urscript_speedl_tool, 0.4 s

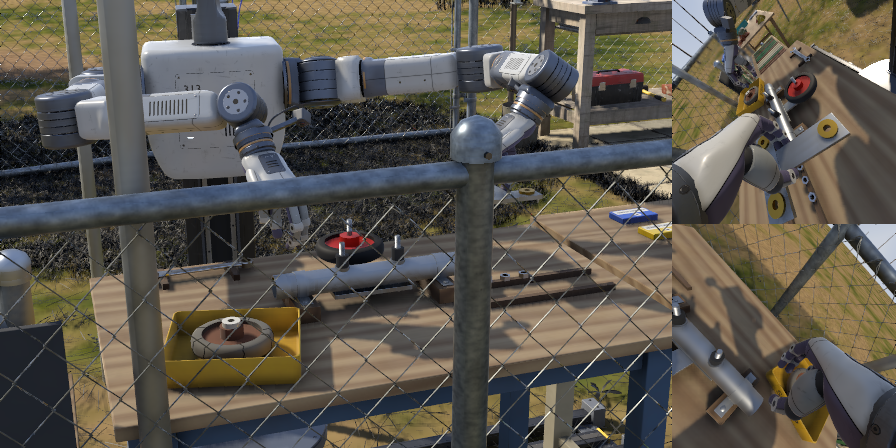R -92 504 1470, 0 100 1, 53 1 -85, 42, tips 15 18 124, 23 76 126, 6 76 125, -10 40 66, -21 39 59. L 266 484 1642, 1 100 -3, 96 0 29, 34, tips 15 -22 125, 23 -71 125, 6 -71 125, -11 -43 56, -22 -42 51. Base. Camera 651, -1 31 95, 100 2 0

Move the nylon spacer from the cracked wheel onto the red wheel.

speedl(in_tool([-0.223, 0.119, 0.019, 0.00, -0.01, 0.00]), a=5) # right
rq_move(142) # right
set_thumb([0.000, 0.000, 0.000]) # right
set_index([0.000, 0.000, 0.000]) # right
set_middle([0.000, 0.000, 0.000]) # right
set_ring([0.000, 0.000, 0.000]) # right
set_little([0.000, 0.000, 0.000]) # right
speedl(in_tool([0.000, 0.000, 0.000, 0.00, 0.00, 0.00]), a=5) # left
rq_move(204) # left
set_thumb([0.000, 0.000, 0.000]) # left
set_index([0.000, 0.000, 0.000]) # left
set_middle([0.000, 0.000, 0.000]) # left
set_ring([0.000, 0.000, 0.000]) # left
set_little([0.000, 0.000, 0.000]) # left
set_base([0.000, 0.000, 0.000])
